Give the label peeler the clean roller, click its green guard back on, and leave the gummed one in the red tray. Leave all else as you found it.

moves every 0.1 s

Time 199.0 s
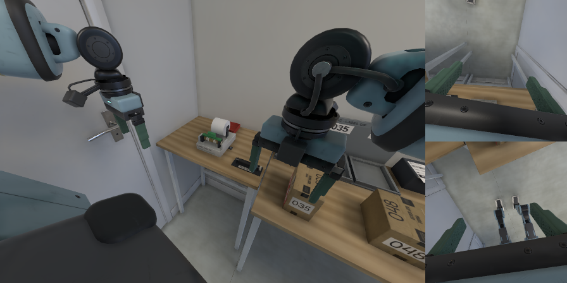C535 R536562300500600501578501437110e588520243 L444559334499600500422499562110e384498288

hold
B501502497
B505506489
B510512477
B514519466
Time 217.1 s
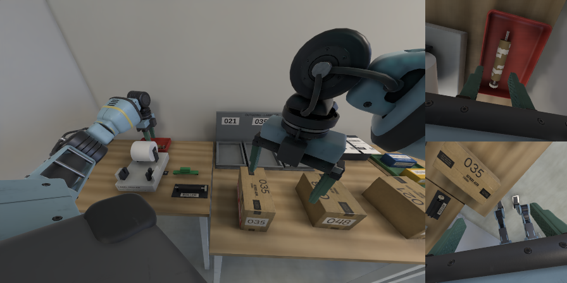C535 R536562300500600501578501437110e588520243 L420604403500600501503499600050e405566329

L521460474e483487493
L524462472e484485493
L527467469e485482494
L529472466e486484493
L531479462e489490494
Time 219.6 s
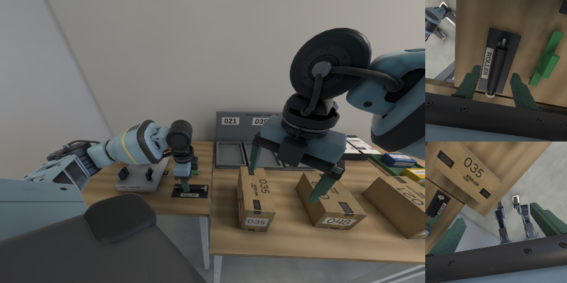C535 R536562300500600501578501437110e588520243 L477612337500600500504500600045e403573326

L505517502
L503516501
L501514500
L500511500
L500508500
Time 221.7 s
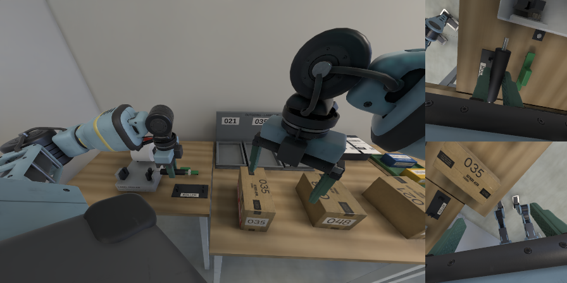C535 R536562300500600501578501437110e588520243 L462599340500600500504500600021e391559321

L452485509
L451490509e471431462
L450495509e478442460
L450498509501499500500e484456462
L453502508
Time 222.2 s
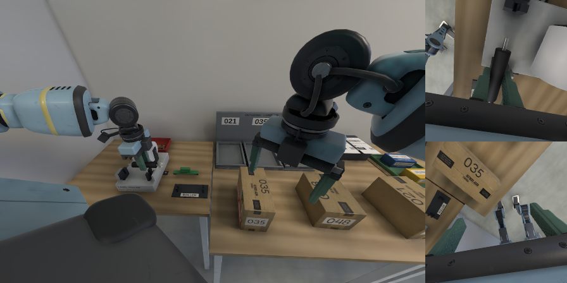C535 R536562300500600501578501437110e588520243 L435596344501600500502500600021e376526301

L459505507
L472509505500500501500
L487512502
L496509501
hold
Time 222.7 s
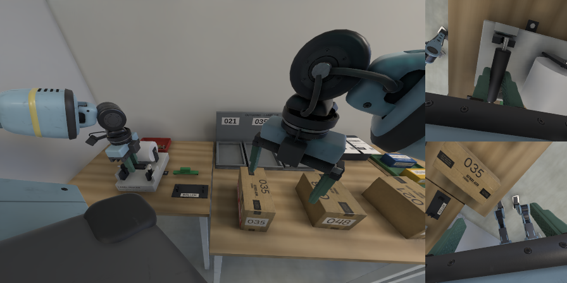C535 R536562300500600501578501437110e588520243 L425601345500600500502500600021e374521294

hold
hold
L500501499
L500504499
L500505500
L500506500
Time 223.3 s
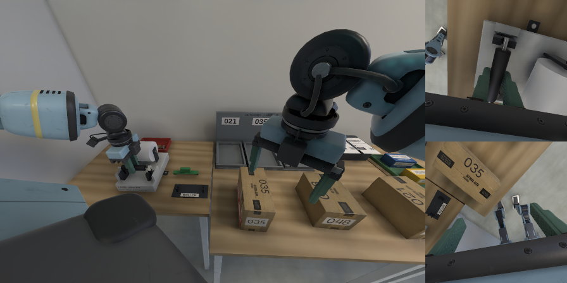C535 R536562300500600501578501437110e588520243 L425602345500600500502500600021e374521295

L500505500
L500505500
L500505500
L499506500
L499505500
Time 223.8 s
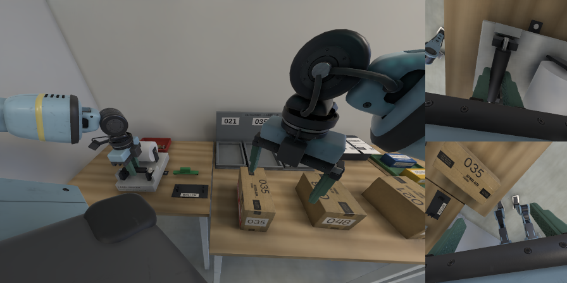C535 R536562300500600501578501437110e588520243 L425605345500600500502500600021e375522296

L500505500
L501505500
L500505500
L500505500
L500506500
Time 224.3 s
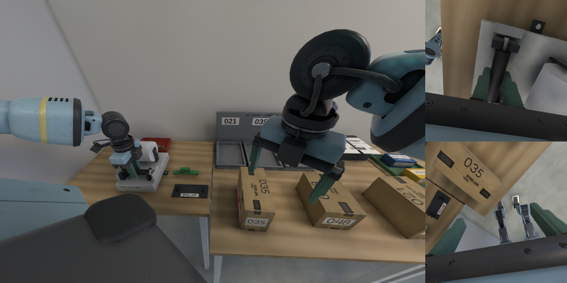C535 R536562300500600501578501437110e588520243 L425608345500600500502500600021e375523297

L500506500
L500506500
L500505499
L500504499
hold
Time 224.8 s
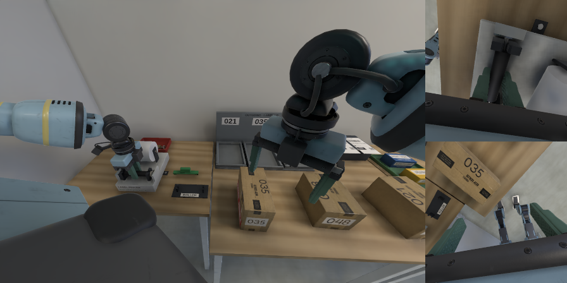C535 R536562300500600501578501437110e588520243 L425610345501600500502500600021e375523297

hold
L500500500500500500500
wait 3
L500500500500500500519
hold
hold
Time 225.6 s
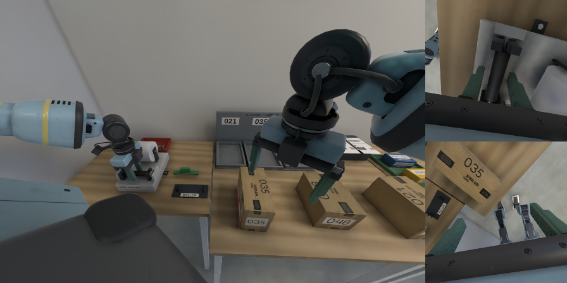C535 R536562300500600501578501437110e588520243 L425610345501600500502500600040e375523297

hold
hold
L500494500
L500485500
L503474500
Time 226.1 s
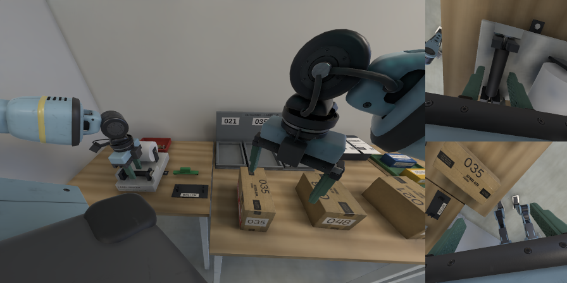C535 R536562300500600501578501437110e588520243 L425606345501600500502500600040e375522296

L507466502499500501516
L522468506499500500500
L538477511
L545487513
L545494513
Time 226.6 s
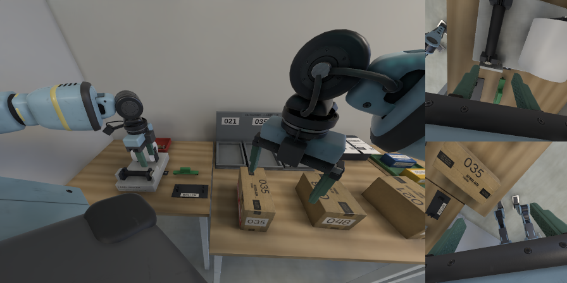C535 R536562300500600501578501437110e588520243 L439593350500600500503500600056e378530305

L543500512
L543507512500499500500e532572538
L543513512
L543519511500500500500
L537525509
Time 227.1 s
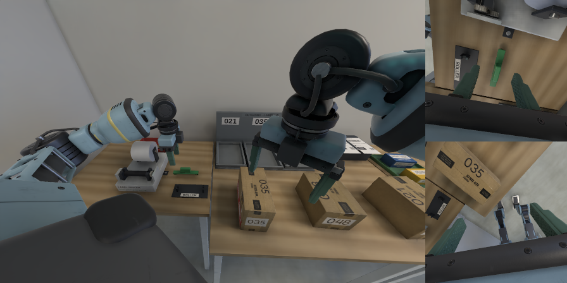C535 R536562300500600501578501437110e588520243 L462598357500600500502500600056e396563324

L524523506
L511518503
L503510501
hold
hold
L501501500
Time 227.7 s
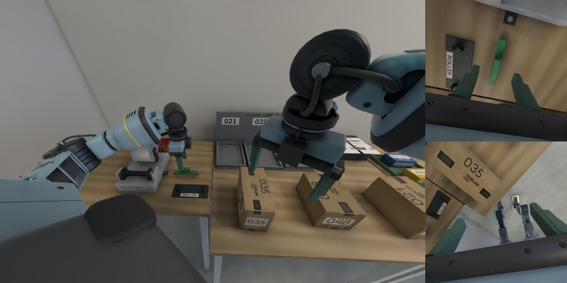C535 R536562300500600501578501437110e588520243 L469605359500600500502500600056e402570326

L502507500
L503514500500500500484
L503517500
L503517500
L501516500
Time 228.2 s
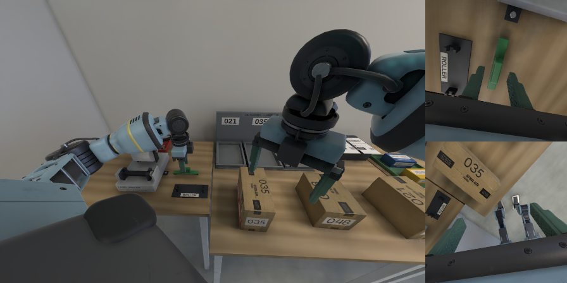C535 R536562300500600501578501437110e588520243 L470612359500600500502500600040e403572326

L500514500
L500511500
L500508500
L500504500
hold
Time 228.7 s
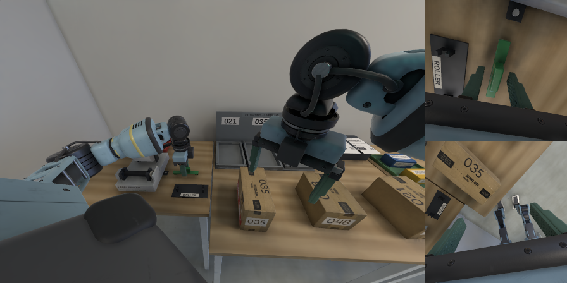C535 R536562300500600501578501437110e588520243 L470617359500600500502500600040e402573325

hold
L500500500500500500460
hold
hold
hold
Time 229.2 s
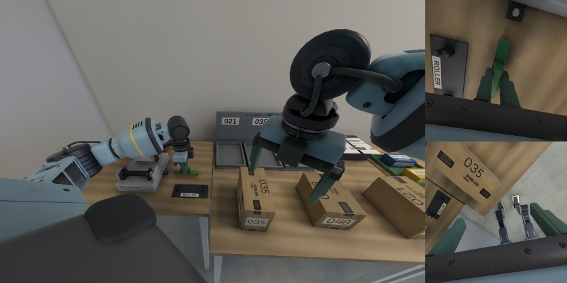C535 R536562300500600501578501437110e588520243 L470617359500600500502500600013e402573325

hold
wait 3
L500491500
L500479500
L497465500
L491456498
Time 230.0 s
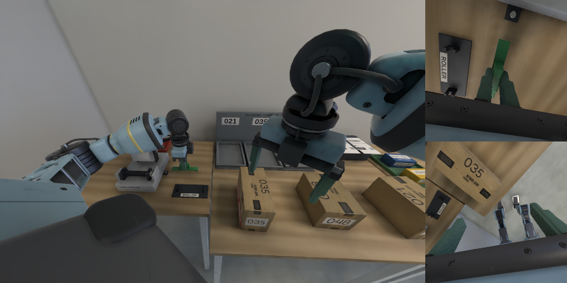C535 R536562300500600501578501437110e588520243 L470609359500600500502500600013e402571326

L478456494
L466462491
L457472489
L453480487500501500500
L451487486e457426457
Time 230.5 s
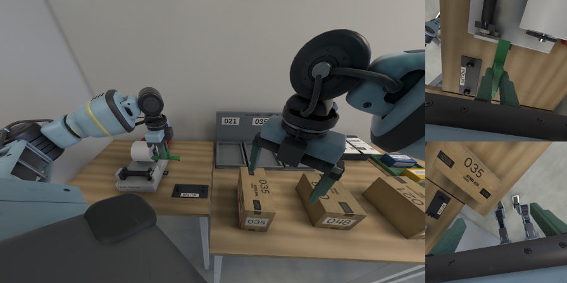C535 R536562300500600501578501437110e588520243 L451591353500600500503500600013e385549316

L450491486e467431452
L449496487500500500500
L451501487
L464507491
L480513495
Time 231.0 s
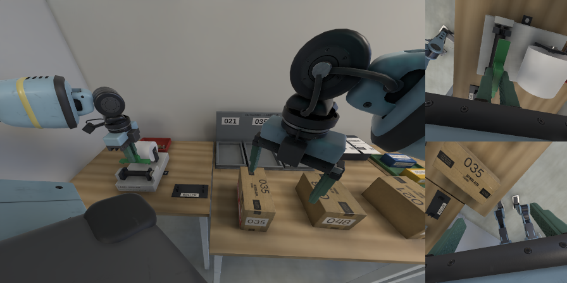C535 R536562300500600501578501437110e588520243 L428590346500600500503500600013e373522293

L492511498
hold
hold
hold
L500505501
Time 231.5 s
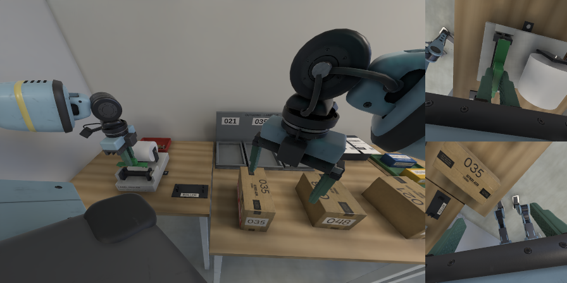C535 R536562300500600501578501437110e588520243 L424593345500600500503500600013e373521292

L500510501
L500512500
L500510500
L500509500
L500508500
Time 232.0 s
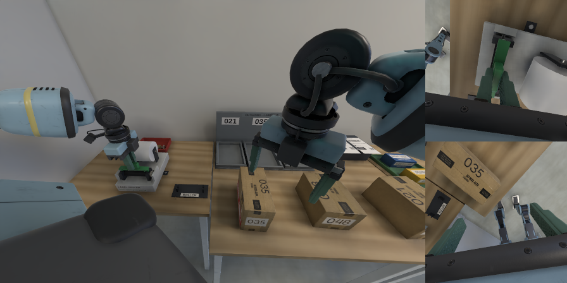C535 R536562300500600501578501437110e588520243 L424599345500600500503500600013e373522293

L500508500
L500507500
L500507500
L500508500
L499510500
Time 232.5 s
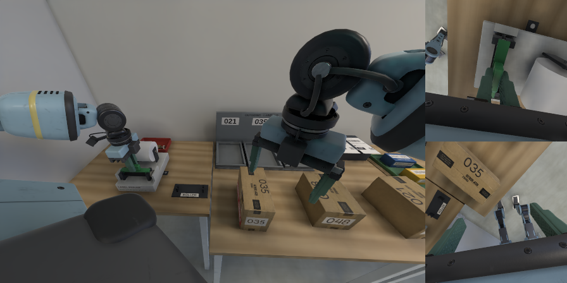C535 R536562300500600501578501437110e588520243 L424601346500600500503500600013e373523295

L499513500
L499516500
L499518500
L499519500
hold
